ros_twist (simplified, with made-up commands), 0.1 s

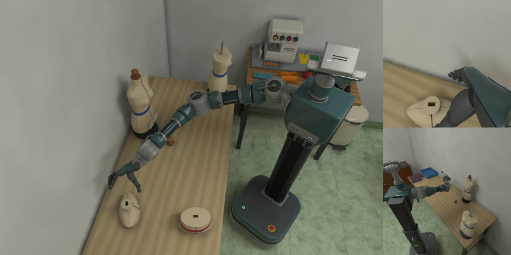R 729 -459 958, 43 29 -86, 53 -85 -3, 96, tips 15 -19 119, 21 111 122, 4 113 121, -13 114 118, -28 111 98. Base. Camera 982 147 2113, -48 -41 -78, -66 76 0

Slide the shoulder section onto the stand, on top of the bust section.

twist: {linear: {x: 0.016, y: 0.045, z: -0.071}, angular: {x: 0.00, y: 0.00, z: 0.00}}
gripper: {position: 0.096}
thumb: {thumb_x: 0.000, thumb_y: 0.000, thumb_z: 0.000}
index: {index_x: 0.000, index_y: 0.000, index_z: 0.000}
middle: {middle_x: 0.000, middle_y: 0.000, middle_z: 0.000}
ring: {ring_x: 0.000, ring_y: 0.000, ring_z: 0.000}
little: {little_x: 0.000, little_y: 0.000, little_z: 0.000}
cmd_vel: {linear: {x: 0.000, y: 0.000}, angular: {z: 0.00}}
